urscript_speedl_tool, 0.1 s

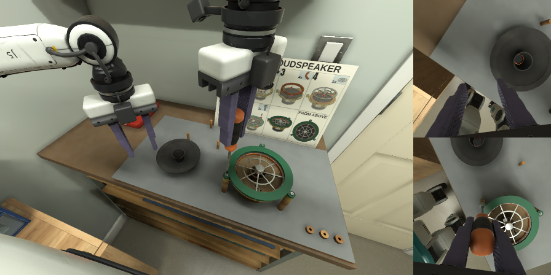R 53 223 232, 0 100 0, 77 0 64, 29. L -176 328 287, 0 100 0, 90 0 44, 51. Base. Head 15 45. Camera 477, 0 71 71, 100 0 0

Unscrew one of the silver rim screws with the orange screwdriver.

speedl(in_tool([0.000, 0.000, 0.000, -0.01, 0.00, 2.26]), a=5) # right
rq_move(217) # right
speedl(in_tool([0.000, 0.000, 0.000, 0.00, 0.00, 0.00]), a=5) # left
rq_move(154) # left
set_base([0.000, 0.000, 0.00])
set_head([0.00, 0.00])
